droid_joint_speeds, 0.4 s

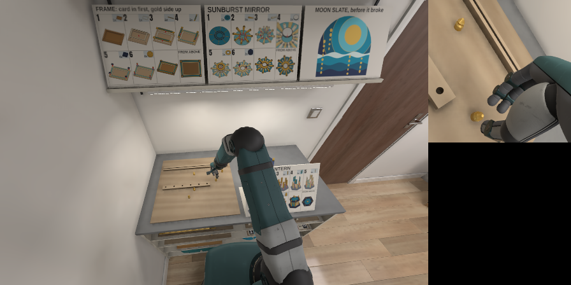R joints -17 50 103 3 -7, 580 166 895, -18 -13 -98, 90 37 -21, 20, tips 15 29 124, 24 64 125, 6 64 125. Torso joints 748. Base. Camera 23 174 1706, 74 1 -68, 1 -100 0

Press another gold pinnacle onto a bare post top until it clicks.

[0.00, 0.20, -0.08, -0.12, 0.00, 0.84, 0.000, 0.010, 0.000, 0.000, -0.015, 0.000, 0.000, -0.010, 0.000, 0.000, 0.000, 0.000, 0.000]
